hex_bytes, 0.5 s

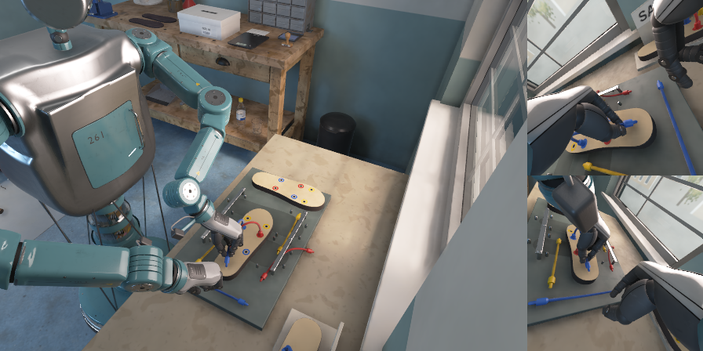R -114 722 423, -5 99 15, 95 0 31, 9, tips 15 30 124, 16 64 125, 6 43 74. L -70 752 547, 0 100 -7, -100 0 -2, 0, tips 15 -37 125, 17 -53 126, 6 -44 74. Base. Camera 817, 2 65 76, 100 -3 0

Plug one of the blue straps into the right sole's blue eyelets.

800800800800800800E808008008008008008008008008007D178476183B650935FFF8008008008008008008037FF7D0800800800
